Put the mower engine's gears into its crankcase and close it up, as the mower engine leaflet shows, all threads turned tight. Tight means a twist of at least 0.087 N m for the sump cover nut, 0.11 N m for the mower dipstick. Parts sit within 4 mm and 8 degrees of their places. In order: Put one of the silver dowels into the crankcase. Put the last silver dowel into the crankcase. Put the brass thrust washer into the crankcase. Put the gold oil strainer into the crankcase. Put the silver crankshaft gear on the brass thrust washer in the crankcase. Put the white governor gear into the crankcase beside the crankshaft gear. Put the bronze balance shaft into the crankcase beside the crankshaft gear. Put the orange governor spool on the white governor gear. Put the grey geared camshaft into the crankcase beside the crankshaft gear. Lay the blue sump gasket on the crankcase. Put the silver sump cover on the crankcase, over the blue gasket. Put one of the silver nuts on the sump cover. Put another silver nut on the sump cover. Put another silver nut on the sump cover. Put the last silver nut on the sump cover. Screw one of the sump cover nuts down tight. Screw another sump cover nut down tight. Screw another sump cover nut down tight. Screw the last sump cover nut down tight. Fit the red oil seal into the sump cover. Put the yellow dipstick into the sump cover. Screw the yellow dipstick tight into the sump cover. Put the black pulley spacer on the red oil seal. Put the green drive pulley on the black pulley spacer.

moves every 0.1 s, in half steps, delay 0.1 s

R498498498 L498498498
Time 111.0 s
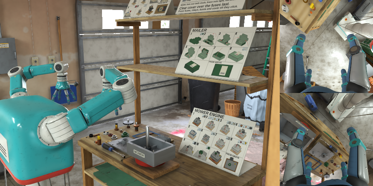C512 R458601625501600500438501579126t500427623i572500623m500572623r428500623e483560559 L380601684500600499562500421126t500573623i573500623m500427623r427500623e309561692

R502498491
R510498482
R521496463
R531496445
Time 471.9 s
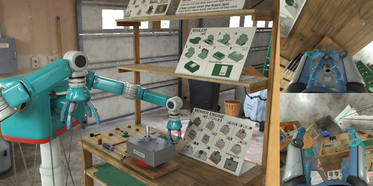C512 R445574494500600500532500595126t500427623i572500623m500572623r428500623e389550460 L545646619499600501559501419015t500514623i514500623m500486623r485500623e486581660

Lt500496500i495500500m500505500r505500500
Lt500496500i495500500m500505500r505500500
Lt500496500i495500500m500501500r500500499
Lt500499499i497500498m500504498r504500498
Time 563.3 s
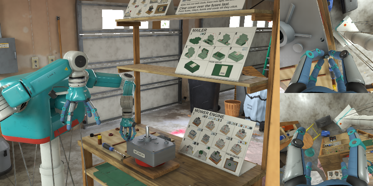C512 R445574494500600500532500595126t500427623i572500623m500572623r428500623e389550460 L481646635499600500469500405021t500517624i517500623m500483623r483500623e478575705

Lt500494500i495500500
Lt500494499i494500499m500506499r506500499
Lt500494500i494500500m500506500r506500500
Lt500499500m500506500r502500500
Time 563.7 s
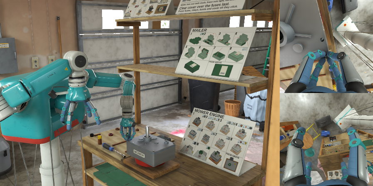C512 R445574494500600500532500595126t500427623i572500623m500572623r428500623e389550460 L481646634499600500469500405009t500511624i512500623m500488623r489500624e478575705

Lt500498499i498500500m500502499r502500499
Lt500494496i493500496m500508495r509500495
Lt500489494i488500492m500514491r515500491
Lt500490495i490500493m500512493r513500493
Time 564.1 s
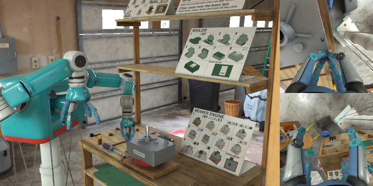C512 R445574494500600500532500595126t500427623i572500623m500572623r428500623e389550460 L481646634499600500468500405005t500509624i508500623m500491623r490500624e478575705

L498500500500524500500t500494497i494500496m500507496r509500495
L500504500500568498500t500496497i494500496m500507496r508500496
L500506500500600498500t500495497i492500496m500509495r509500495
L500508500502610500500t500494497i491500495m500510495
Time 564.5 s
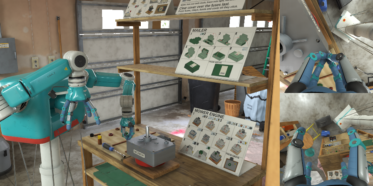C512 R445574494501600500532500595126t500427623i572500623m500572623r428500623e389550460 L481645635500600500439500420000t500506622i507500622m500493622r493500622e478574705

L500510500502612500500t500493496i489500494m500511493r511500493e507488493
L500510500500612500500t500492495i488500493m500512492r512500492e506486491
L500510500500612500500t500491495i487500492m500514492r514500492
L500510500500612502500r514500491
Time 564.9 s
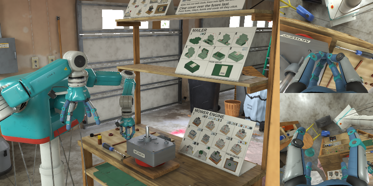C512 R445574494501600500532500595126t500427623i572500623m500572623r428500623e389550460 L481645635500600501400500492000t500506621i507500621m500493622r493500622e479571703

L500510500500612502500
L500510500500612500500
L498510500500612500500m500514491e505488493
L498510500500610500500
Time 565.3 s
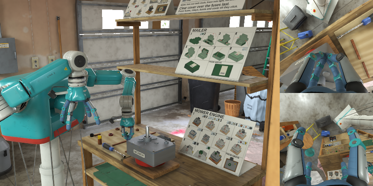C512 R445574494501600500532500595126t500427623i572500623m500572623r428500623e389550460 L481645634500600500427500569000t500506622i507500621m500493622r493500622e480568703

L500510500500610502500
L500510500500612502500
L500510500500612500500
L500510500500612500500e505490493
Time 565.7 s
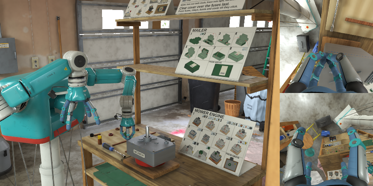C512 R445574494501600500532500595126t500427623i572500623m500572623r428500623e389550460 L481645634499600501502499600000t500506622i507500621m500493622r493500622e481565701

L500510500500612500500e506486489
L500510500500612500500
L500510500500610500500
L500510500500612500500
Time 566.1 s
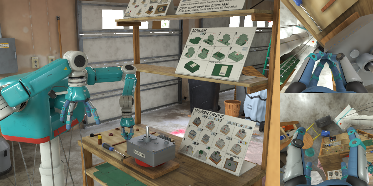C512 R445574494501600500532500595126t500427623i572500623m500572623r428500623e389550460 L481645634500600501575500566000t500506622i507500621m500493622r493500622e481561700

L500510500500612500500
L500510500500612500500
L500510500500612500500
L500510500500612502500
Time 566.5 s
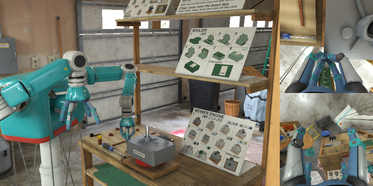C512 R445574494501600500532500595126t500427623i572500623m500572623r428500623e389550460 L481645635500600501599500488000t500506622i507500621m500493622r493500622e482559699

L500510500500612502500e505488485
L500510498500612500500e505492485
L500510498500612500500e504498489
L500510498500612502500e504496491
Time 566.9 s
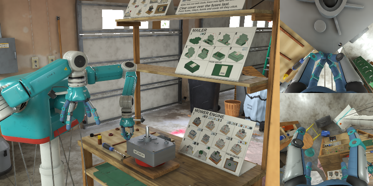C512 R445574494500600500532500595126t500427623i572500623m500572623r428500623e389550460 L481645635500600501558501419000t500506622i507500621m500493622r493500622e483556697

L500510498500586502500e504494491
L500510498498544500500
hold
hold
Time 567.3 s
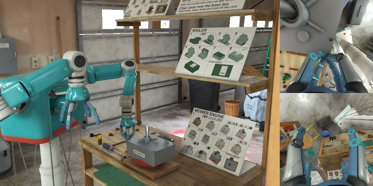C512 R445574494501600500532500595126t500427623i572500623m500572623r428500623e389550460 L481645635500600500512500401000t500506622i507500621m500493622r493500622e483554696

hold
Lt500493496i489500493m500512493r512500493
Lt500500499i497500497m500503497r504500497
Lt500508501i507500501m500494501r494500501
Lt500511502i510500502m500490502r490500502
Lr490500502
Lm500490503r490500502
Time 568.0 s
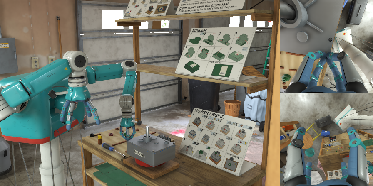C512 R445574494500600500532500595126t500427623i572500623m500572623r428500623e389550460 L481646634500600500512500401007t500512622i511500622m500491621r490500621e483554696

Lm500493502r494500501
Lt500504501i504500501m500493502r497500501
L498500502500474502500m500493502r501500500
L498492502500430502500t500505502i504500502m500493502
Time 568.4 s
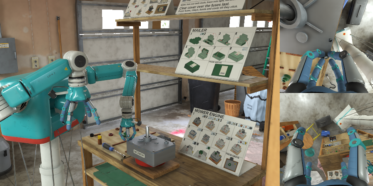C512 R445574494500600500532500595126t500427623i572500623m500572623r428500623e389550460 L481646634500600500512500401015t500514622i514500622m500485622r482500623e483554696

L498488502500400500500i504500502m500498501
L498490500500392500500t500501501i501500501m500502500
L498494500500392500500t500499499i499500499
L498498500500390500500t500498499i498500499m500503499
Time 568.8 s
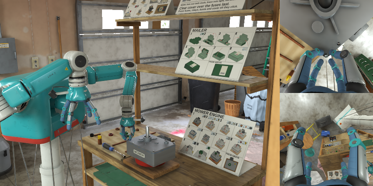C512 R445574494500600500532500595126t500427623i572500623m500572623r428500623e389550460 L481645634500600500569500428025t500519624i519500624m500480624r483500623e482556698

L498498500500390500500e500506500
L500498500500388500500
L500498500500390500500
L498498500500390500500
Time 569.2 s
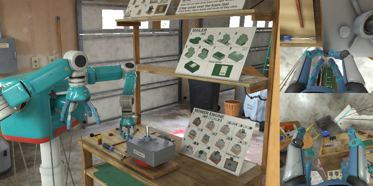C512 R446574494500600500532500595126t500427623i572500623m500572623r428500623e389550460 L481645634500600500600500503021t500517623i517500623m500483623r483500623e482558699

L498496500500388500500
L498498502500390500500
L498498500500392500500e500506502
L498498500500390500500
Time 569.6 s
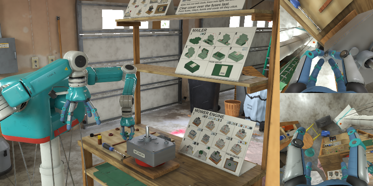C512 R445574494500600500532500595126t500427623i572500623m500572623r428500623e389550460 L481645634500600501565500576020t500517623i517500623m500483623r483500623e481561700

L498498500500390500500
L498498500500388500500
L498498500500390500500
L498498500500390500500
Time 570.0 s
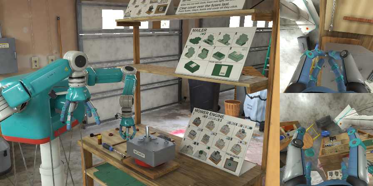C512 R445574494500600500532500595126t500427623i572500623m500572623r428500623e389550460 L481645634500600501487499599020t500517623i517500623m500483623r483500623e481564701

L500498500498390500500e497508505
L500498500498390500500
L498498502500390500500
L498498502500388500500
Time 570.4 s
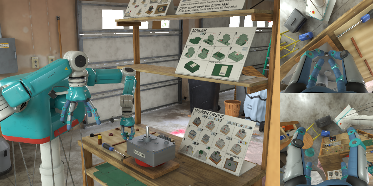C512 R445574494500600500532500595126t500427623i572500623m500572623r428500623e389550460 L481645634499600500418499558020t500517623i517500623m500483623r483500623e480566702

L498496500500390500500
L498496500500390500500e498510500
L498498500500390500500
L498498500500392500500
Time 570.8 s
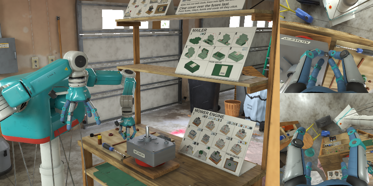C512 R445574494500600500532500595126t500427623i572500623m500572623r428500623e389550460 L481645634499600501403499477020t500517623i517500623m500483623r483500623e479569703

L498500500500390500500
L500502500500390498500
L498502500500414500500e498510500
L498502500500458500500
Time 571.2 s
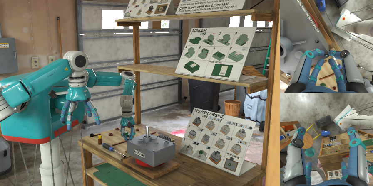C512 R445574494500600500532500595126t500427623i572500623m500572623r428500623e389550460 L481645634500600501450500413020t500517623i517500623m500483623r483500623e478573704

L500498500
hold
hold
Lt500495500i495500500m500505500r505500500
hold
